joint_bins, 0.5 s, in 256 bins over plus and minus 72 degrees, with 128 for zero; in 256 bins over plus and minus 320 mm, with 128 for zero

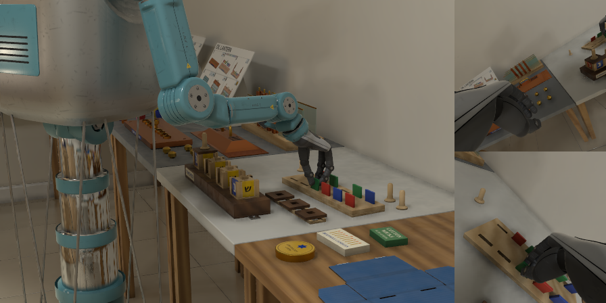R joints -5 14 9 90 1 -50 24, 399 -403 40, 0 0 -100, 89 -45 0, 0, tips 15 40 125, 21 55 126, 4 56 126. L joints -18 72 -11 130 43 -38 32, 338 285 217, 0 -15 -99, -94 34 -5, 12, tips 15 -33 124, 21 -60 126, 4 -61 125. Torso joints 438. Base. Camera -1142 -1380 553, 75 61 -23, 63 -78 -3

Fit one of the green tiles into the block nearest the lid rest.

113 125 132 156 126 116 130 0 128 128 128 128 128 128 128 128 128 128 128 128 128 128 128 128 32 128 128 128 128 128 128 128 128 128 128 128 128 128
